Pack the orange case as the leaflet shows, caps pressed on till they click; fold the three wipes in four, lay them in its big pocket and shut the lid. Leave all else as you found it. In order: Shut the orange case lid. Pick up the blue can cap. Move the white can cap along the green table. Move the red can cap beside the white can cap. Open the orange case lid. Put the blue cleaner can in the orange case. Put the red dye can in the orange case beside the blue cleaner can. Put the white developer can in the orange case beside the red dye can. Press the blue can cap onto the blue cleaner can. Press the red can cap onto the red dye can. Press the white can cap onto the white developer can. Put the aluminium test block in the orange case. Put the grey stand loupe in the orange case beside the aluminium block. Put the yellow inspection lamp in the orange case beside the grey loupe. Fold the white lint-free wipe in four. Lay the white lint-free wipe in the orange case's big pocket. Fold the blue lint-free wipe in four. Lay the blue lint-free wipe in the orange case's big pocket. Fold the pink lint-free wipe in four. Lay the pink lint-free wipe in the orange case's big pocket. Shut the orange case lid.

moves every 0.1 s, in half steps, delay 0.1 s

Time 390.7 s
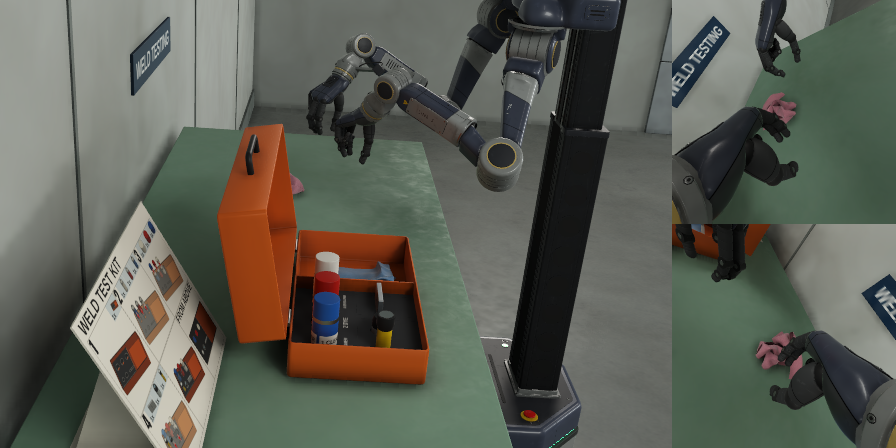C524 R504671796496600497426496433040t515519624i523574625m506574625r490540566l478539559e585664824 L521670741497600503566504425040t515481624i524426625m506426625r490460566l478461560e596648675

R492504528498526504500 L472504510503470503500
R493504526500524503500 L473504512503470503500
R492506525498524501500 L472504510503472503500
R489506527497526503500 L469506510501472504500
R485506528498526504500 L465508511501470504500
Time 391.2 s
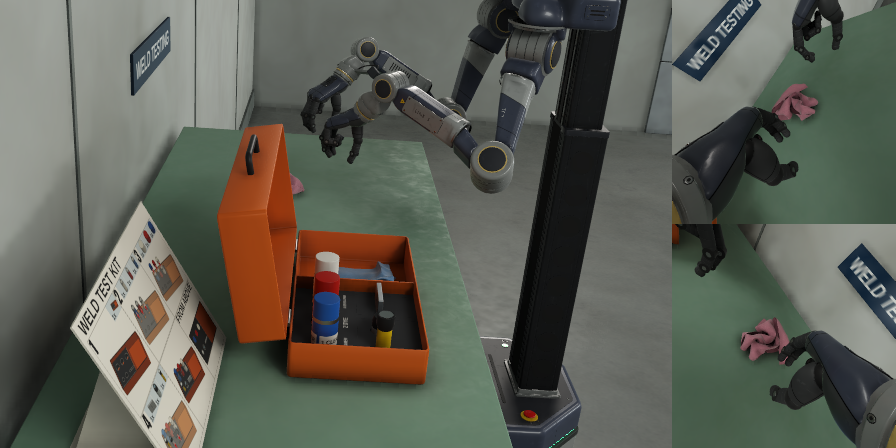C524 R501673803494600497412493453040t515519624i523574625m506574625r490540566l478539559e589666825 L513672744494600504584508447040t515481624i524426625m506426625r490460566l478461560e594651680

R479508531499524506500 L458510512502470506500e474504522
R471510534498522507500 L446512514502472506500
R465512537496522508500 L438514513502472509500
R464512532496520508500 L439514514502474509500
R469510528498518507500 L448514512502478509500
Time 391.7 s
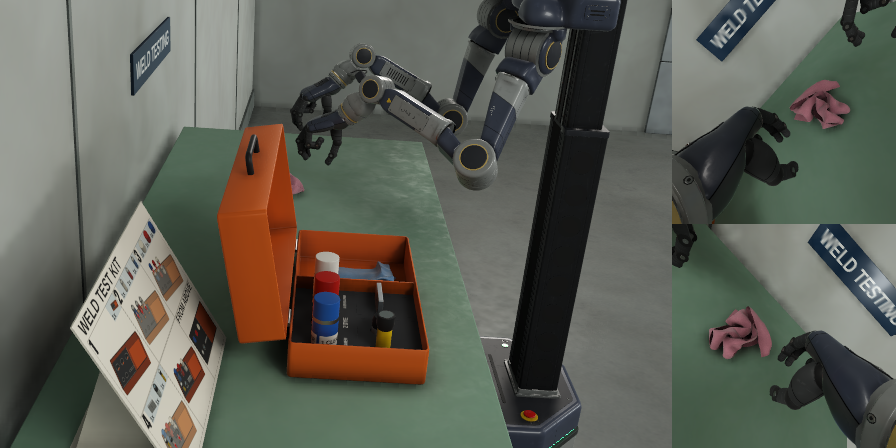C524 R492676812487599496404487474040t515519624i523574625m506574625r490540566l478539559e590667825 L498675747487599504595513472040t515481624i524426625m506426625r490460566l478461560e586653687

R477506522499514506500 L461510509501484507500
R484504516499510506500 L474506506501490504500
R494500508 L487500503501494504500
hold
hold
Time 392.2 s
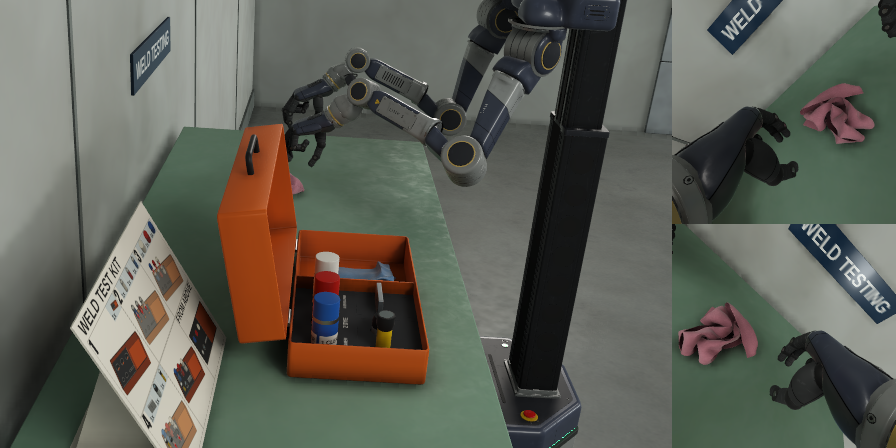C524 R487677816483598497403483483040t515519624i523574625m506574625r490540566l478539559e590666825 L489677749483598503597517483040t515481624i524426625m506426625r490460566l478461560e581653692

hold
hold
hold
R502500499
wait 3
R492504494500506497500t500501500i500499500m500499500
R481510487499514496500
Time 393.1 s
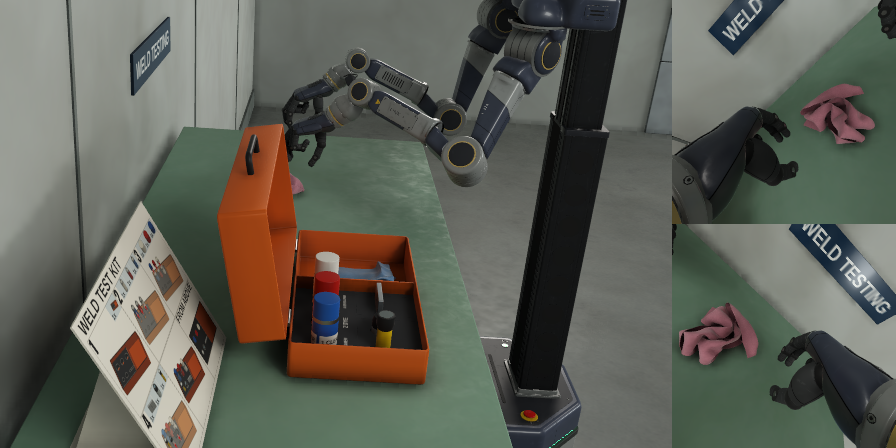C524 R487678816483599497403483483040t515519624i523574625m506574625r490540566l478539559e590666825 L490677749483598503597518483040t515481624i524426625m506426625r490460566l478461560e581653692

R473516481501522494500
R468520477501528494500
R464520473499528493500
R463520474499528493500
R464522475501530492500
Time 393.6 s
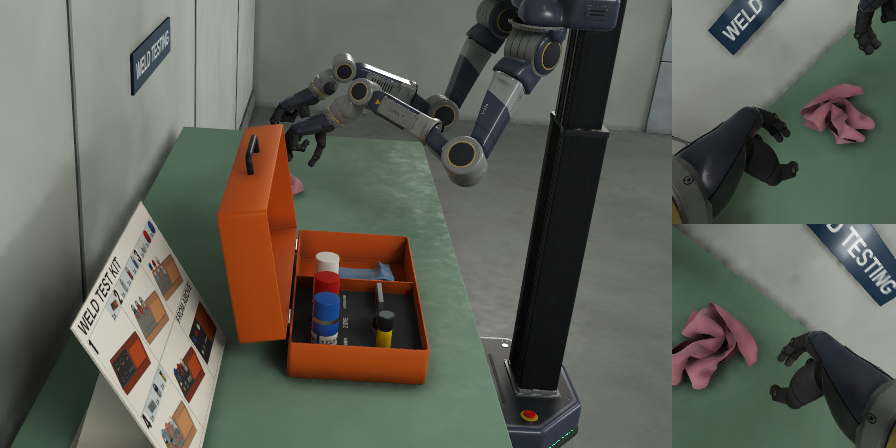C524 R478683810490599499401490506038t515520624i523573625m506573625r490540566l478539559e583663821 L489677748483598503597518483040t515481624i524426625m506426625r490460566l478461560e581653692

R464526475499530493500
R465530474499528493500
R467534476499528493500
R471536480498524494500
R476534484499520496500
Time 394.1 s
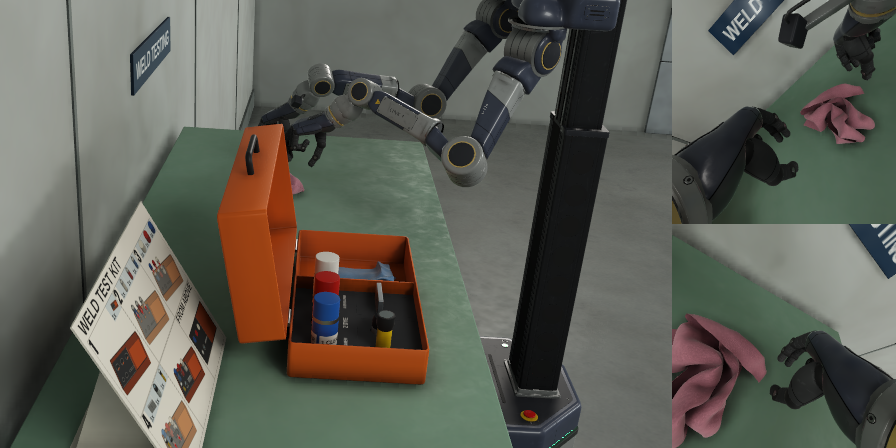C524 R468692803498600501405498532038t515520624i523573625m506573625r490540566l478539559e572654813 L489677748483598503597518483040t515481624i524426625m506426625r490460566l478461560e581653692

R483528488500516497500
R491518492499510498500
R497508497
R501500502500502500500
hold
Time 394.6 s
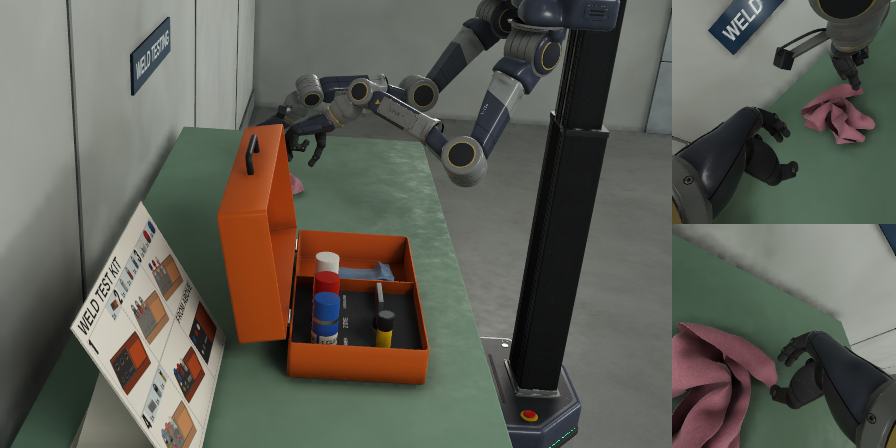C524 R465698800500600500409500542038t515520624i523573625m506573625r490540566l478539559e565647811 L489677748483598503597518483040t515481624i524426625m506426625r490460566l478461560e581653692

hold
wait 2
R503504500
R504512502
R504518502
R504522502
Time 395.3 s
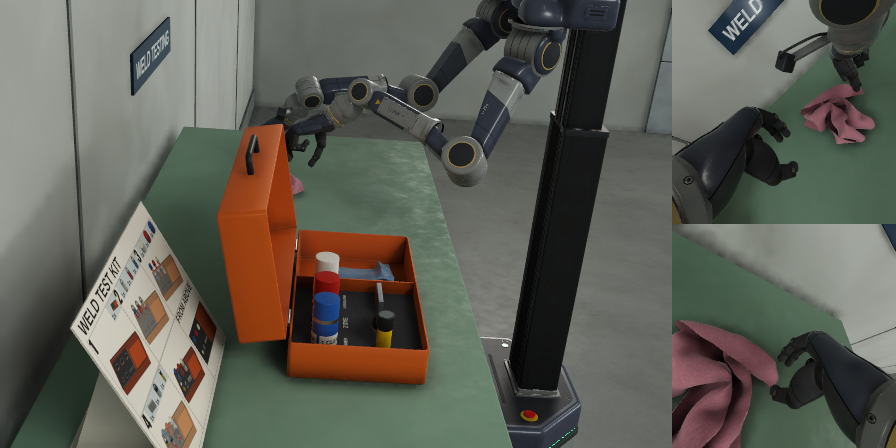C524 R465699800500600500409500542038t515520624i523573625m506573625r490540566l478539559e565647811 L490677748483598503597518483040t515481624i524426625m506426625r490460566l478461560e581653692

R503522500
R501522502
R501520502
R504518502
R504512502
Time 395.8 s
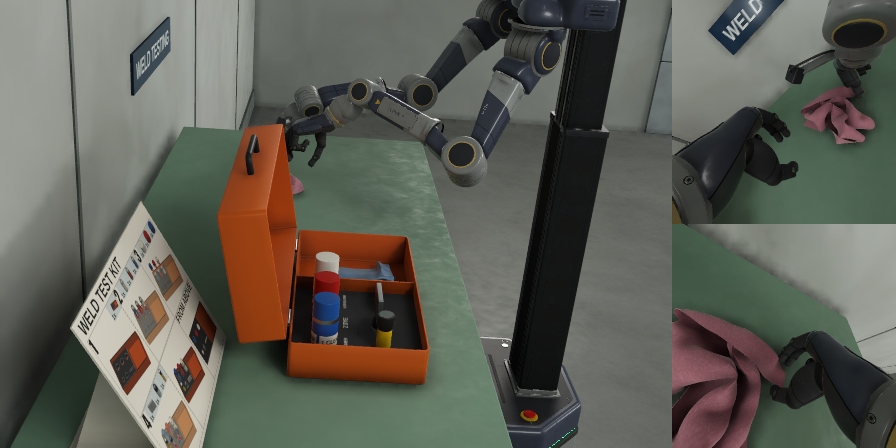C524 R465706800500600500409500542038t515520624i523573625m506573625r490540566l478539559e565647811 L489677748483598503597518483040t515481624i524426625m506426625r490460566l478461560e581653692

R504508502
R503504500
hold
hold
Rt501504500i500497500m500496500
Ri500496500m500495500
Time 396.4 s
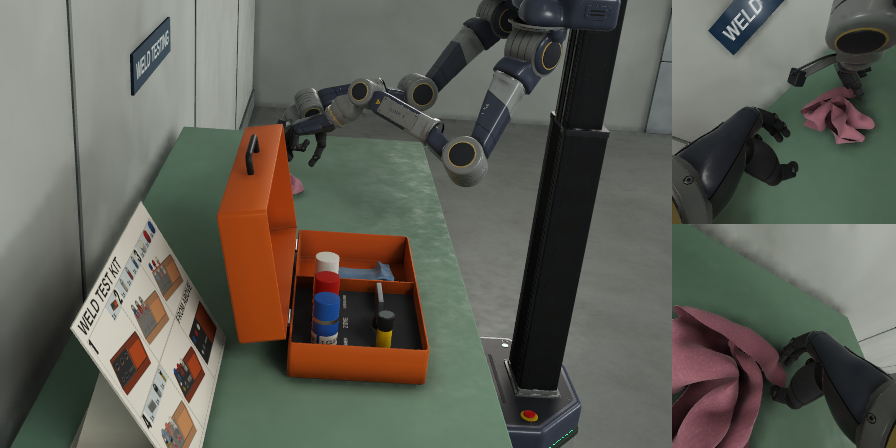C524 R465707800500600500409500542038t514520624i523573625m506573625r490540566l478539559e564647812 L490677748483598503597518483040t515481624i524426625m506426625r490460566l478461560e581653692

Ri500496500
Rt501505500i500496500m500495500
Ri500496500m500495500
Rt500505500i500496500m500495500
Rt500505500i500495500m500495500
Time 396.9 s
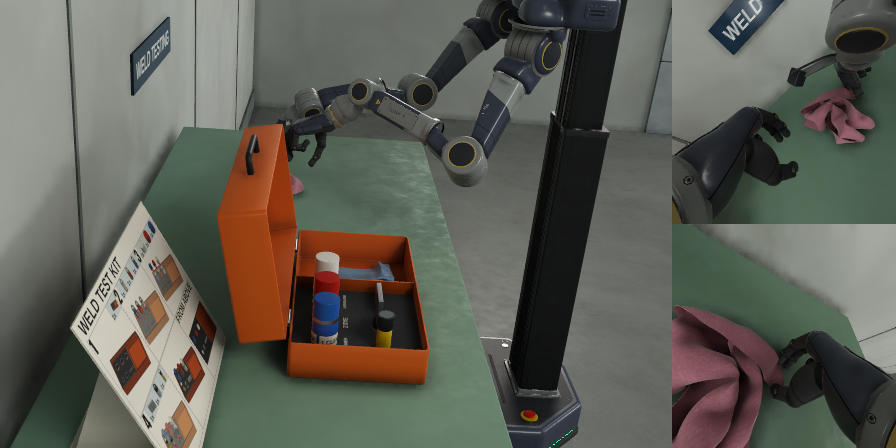C524 R465707800500600500409500542028t515523624i523567625m506565625r490540566l478539559e564647812 L490677748482598503597518483040t515481624i524426625m506426625r490460566l478461560e581653692

Rt500506500i500495500m500495500
Rt500506500i500495500m500495500
Rt501507500i500495500m500495500
Rt501507500i500495500m500495500 L501500502
Rt501508499i500495500m500495500
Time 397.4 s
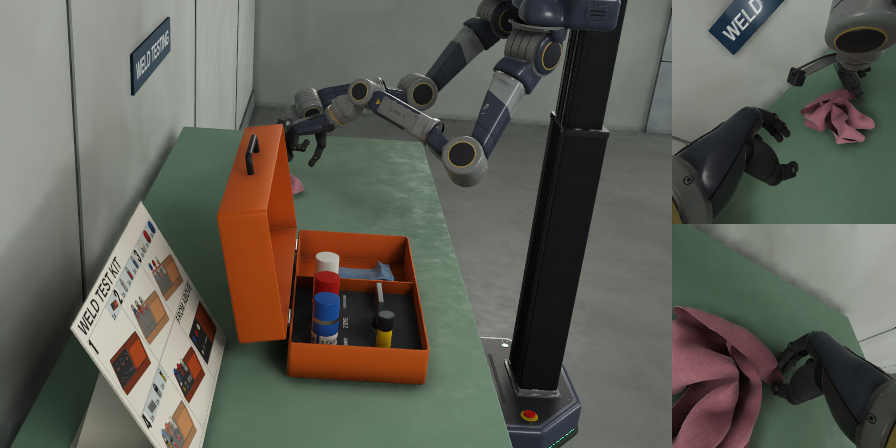C524 R465707800500600500409500542018t514527625i524560625m506558625r490540566l478539559e564647812 L490677748482598503597518483040t515481624i524426625m506426625r490460566l478461560e581653692

Rt500508499i500495500m500495500
Rt500508499i500495500m500495500
Ri500494500m500495500
Rt500507500i500494500m500495500
R504506502500500500500t500506500i500493499m500496500
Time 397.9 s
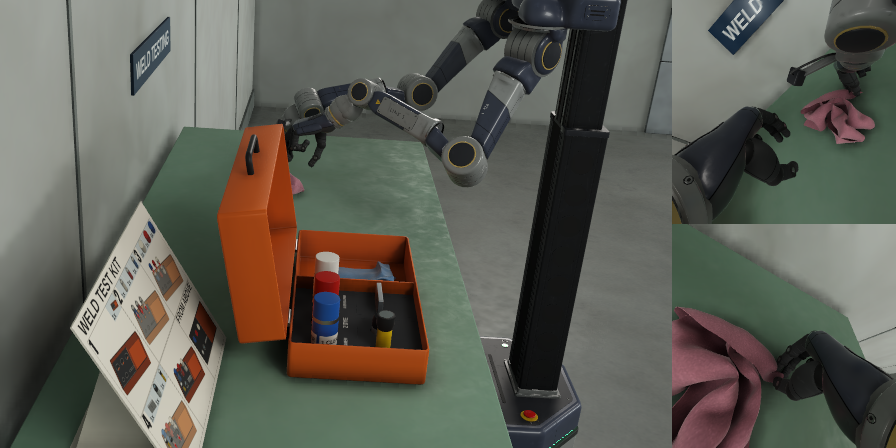C524 R464707800500600500409500542002t515535625i524553626m506550626r490540566l478539559e564647812 L490677748483598503597518483040t515481624i524426625m506426625r490460566l478461560e581653692

R507506502t500505499
Rt501515495i498492497m499493496r500500499l501500499
Rt502525490i496487495m498487493r500500497l501500497
Rt504534485i494484493m498484490
Rr500500497
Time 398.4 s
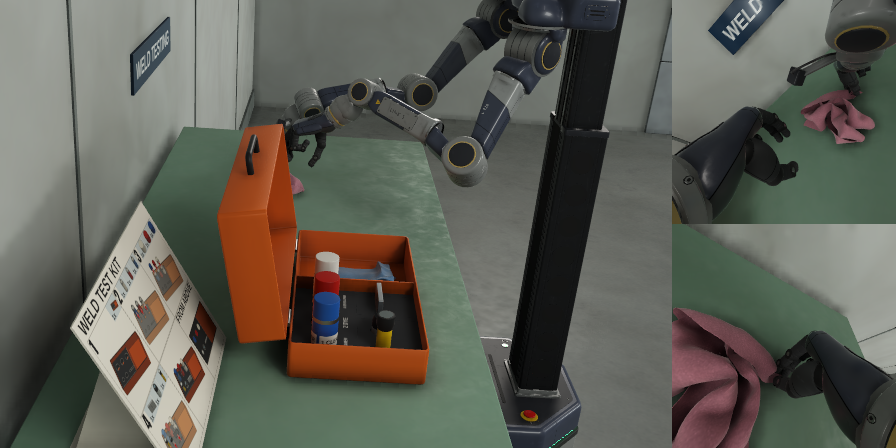C524 R464707800500600500409500542000t515535625i525550625m507549626r490540565l479539558e565647812 L490677748483598503597518483040t515481624i524426625m506426625r490460566l478461560e581653692

Rr500500497l501500497
hold
Rm498483490r500500497
R507506502r500501497l500500498
R507500502500498500500l500500498
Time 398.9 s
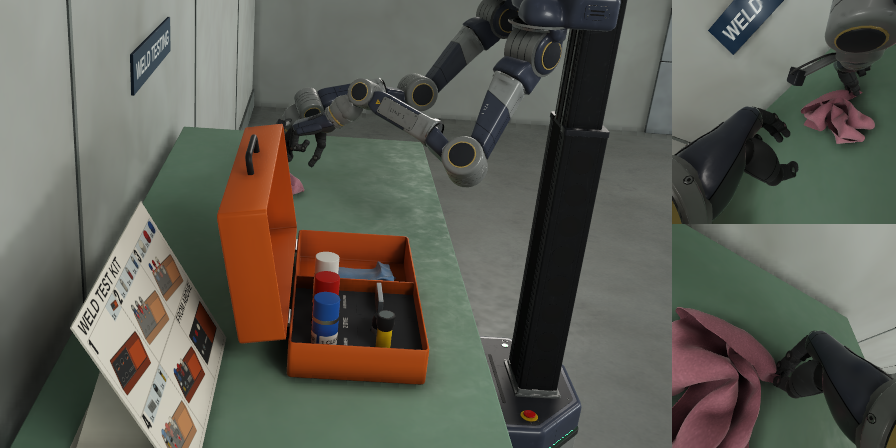C524 R464707800500600500409500542000t515535625i524548625m506550627r490540560l479539554e565647812 L490677748483598503597518483040t515481624i524426625m506426625r490460566l478461560e581653692

R508492504r500501497l500501498
R508480504500496500500r500501498
R507468502500494503500l500501499
R507466502500494503500r500501499l500501499
R505466503501494502500
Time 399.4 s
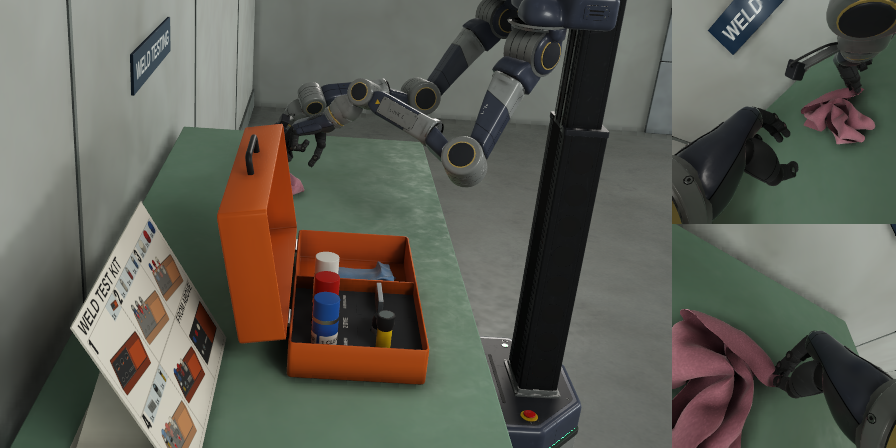C524 R465702800498600500408498539000t515535625i524547625m506550627r490541557l479540552e567649812 L489677748483598503597518483040t515481624i524426625m506426625r490460566l478461560e581653692

R507472505501494502500r499501499l500501499
R505476503501494502500r499501499
R504480502501496502500
R504484502
Rr500501500
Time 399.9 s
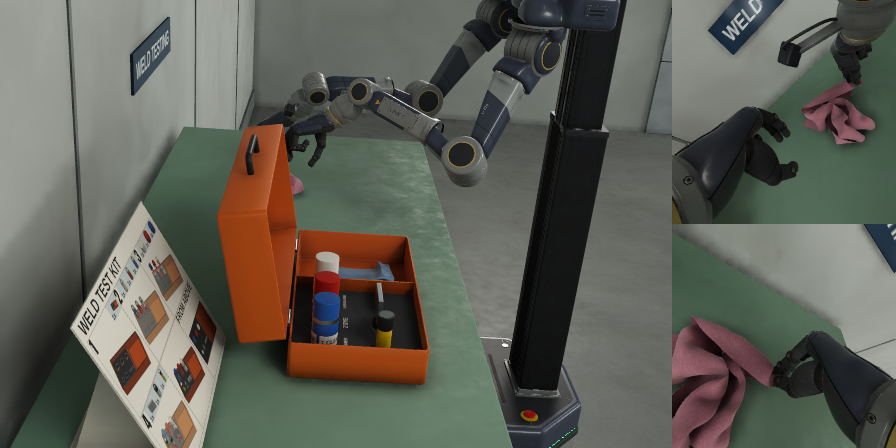C524 R466695801497600501406497534000t515535625i524547625m506550627r490542556l478541551e569651812 L489677748483598503597518483040t515481624i524426625m506426625r490460566l478461560e581653692

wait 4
R503498503
hold
R501498502
R501498502
hold
hold
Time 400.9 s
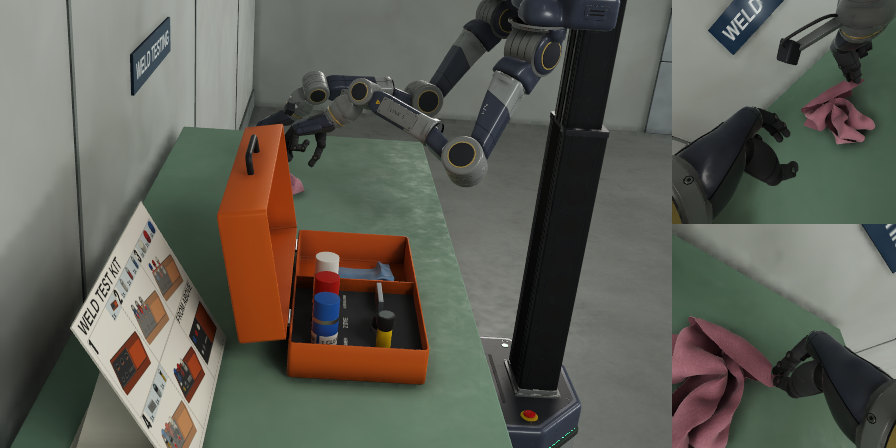C524 R466695801497600501406497534000t515535625i524547625m506550627r490543556l478541551e569651812 L489677748483598503597518483040t515481624i524426625m506426625r490460566l478461560e581653692

R503488503500496503500
R505478506500492503500
R506468508500490503500
R505460509501490504500e506504498
R506456511502488506500
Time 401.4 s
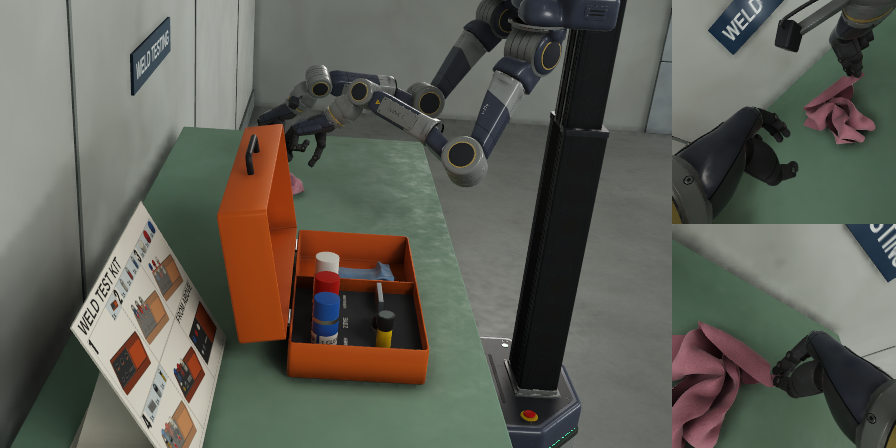C524 R467690802495600501404495529000t515535625i524547625m506550627r490543556l478541551e570653813 L490677748483598503597518483040t515481624i524426625m506426625r490460566l478461560e581653692

R506456511501488504500
R506456511501488504500
R505456512501488504500
R506458511501488504500
R505458509501488504500
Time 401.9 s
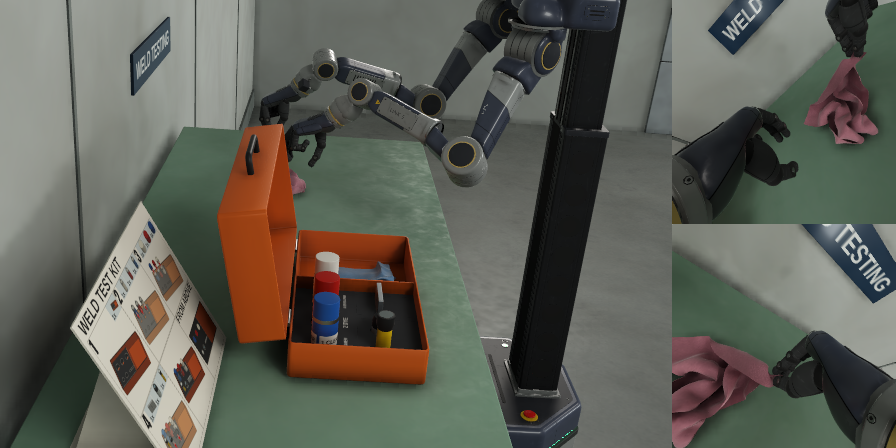C524 R467678805490599502402490518000t515535625i524547625m506550627r490543556l478541551e572654814 L489677748483598503597518483040t515481624i524426625m506426625r490460566l478461560e581653692

R505462509501488504500
R505466509501490504500
R505474506500494503500
R504482505498496501500
R503490503
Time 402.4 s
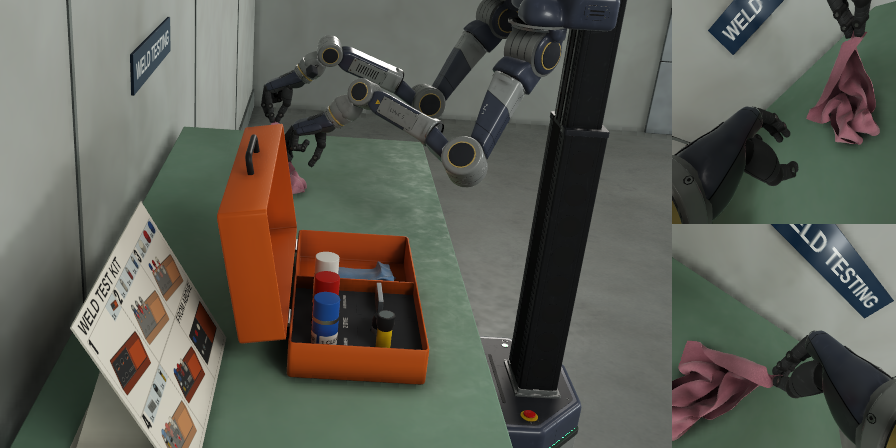C524 R468669807486599501401486509000t515535625i524547625m506550627r490543556l478541551e572654815 L490677748483598503597518483040t515481624i524426625m506426625r490460566l478461560e581653692

hold
hold
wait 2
L489504506t500499500m500501500
L475510513t500493499i500503500m500504499r500500499l500500499
R501498502 L463514521501502502500t500497500m500503500r500499500l501500500e465480511
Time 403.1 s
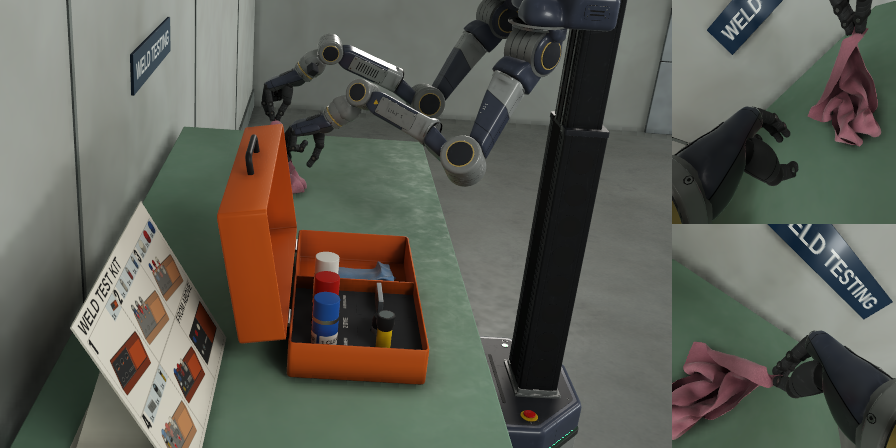C524 R468669807486599501401486509000t515535625i524547625m506550627r490543556l478541551e571654816 L488678749483598503597518483039t515480624i524426625m506426625r490460566l478461560e580653693

L454518526t500494500m500503500r500500499
L451518528500502503500t501488498i499506499m500506498r500500497l500499498
L451518528500502503500t500498500i500501500m500501500r499500500l499500500
L451520528501502504500t500504501m500498501r500500501l500500501
L451520528501502504500l500500501
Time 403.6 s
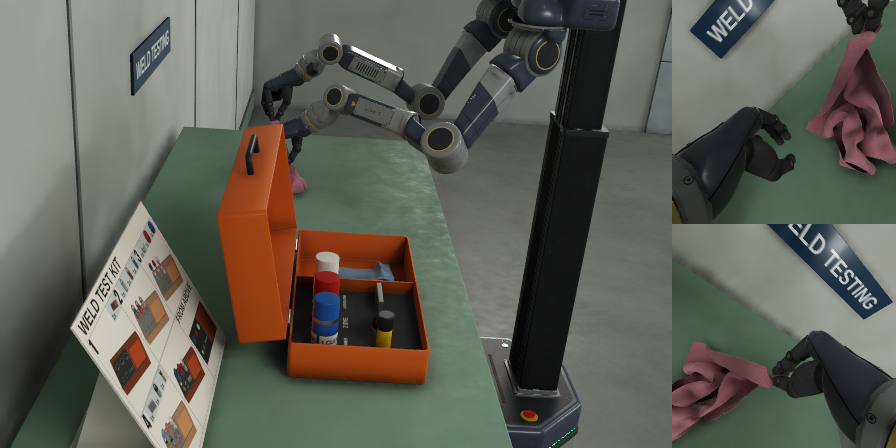C524 R468669807486599501401486509000t515535625i524547625m506550627r490543556l478541551e571654816 L474683756482598504596519481024t515471623i523431625m506432624r490460565l478461558e570648698

L452522530l501500501
L452522530501502504500i500499500m500499500
L454524533
L457524533
L463524531500500503500
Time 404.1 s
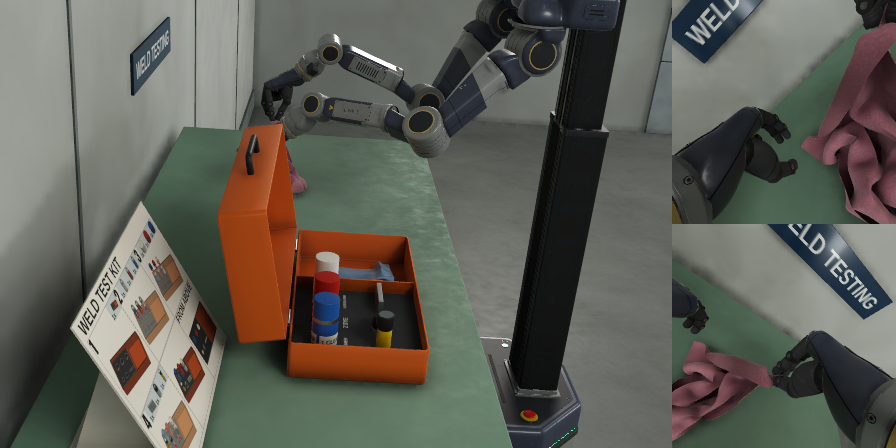C524 R468669807486599501401486509000t515535625i524547625m506550627r490543556l478541551e571654816 L460690764480598505596521480033t515477625i524429625m506429626r490460566l479461560e561643708

L471522527
L478516521500500503500
L486510514
L494504505
hold
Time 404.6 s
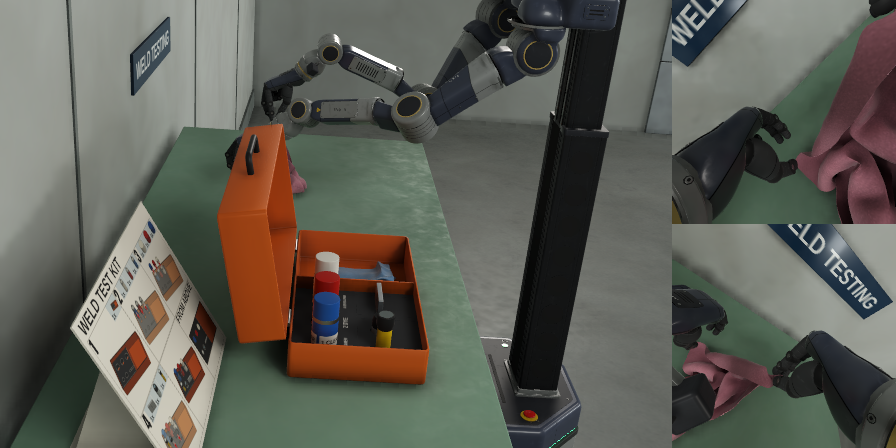C524 R468669807486599501401486509000t515535625i524547625m506550627r490543556l478541551e571654816 L453695770479598504595522479034t515477625i524429625m506428626r490460566l479461560e555638720

hold
L503498500501500502500
hold
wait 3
L504498499
L506498498
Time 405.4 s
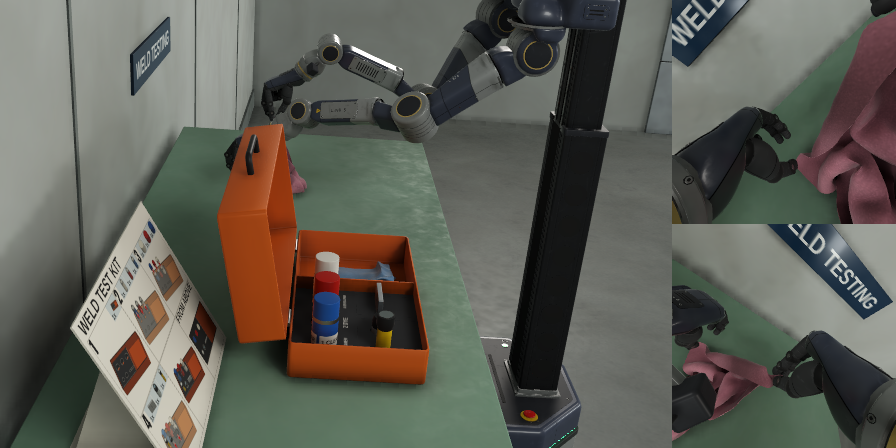C524 R468669807486599501401486509000t515535625i524547625m506550627r490543556l478541551e571654816 L453695770478597505595523480034t515477625i524429625m506428626r490460566l479461560e555638720

hold
L504498499
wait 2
L503504500
L503510500
L503518500
